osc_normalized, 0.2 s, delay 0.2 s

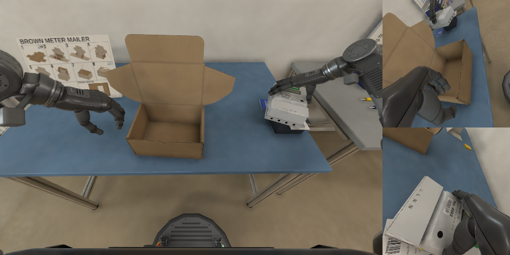R 553 -421 992, -3 -6 -100, 48 87 -7, 96, tips -4 -12 120, 25 134 107, 4 139 114, -16 135 107, -39 125 84. L 344 235 1072, 0 0 -100, -50 87 0, 35, tips 15 -22 124, 21 -72 125, 4 -72 125, -13 -72 122, -28 -75 109. Base. Head 0 50. Camera 80 -1 1403, 63 0 -78, 0 -100 0

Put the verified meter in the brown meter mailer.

[0.007, 0.006, 0.007, 0.000, 0.000, 0.000, -1.00, 0.055, -0.104, -0.073, -0.003, 0.078, -0.064, 0.004, 0.067, -0.063, 0.010, 0.035, -0.037, -0.001, 0.036, -0.043, 0.001, 0.004, -0.001, 0.000, 0.000, 0.000, 0.27, 0.000, 0.000, 0.000, 0.000, 0.000, 0.000, 0.000, 0.000, 0.000, 0.000, 0.000, 0.000, 0.000, 0.000, 0.000, 0.000, 0.000, 0.000, 0.000, 0.000]
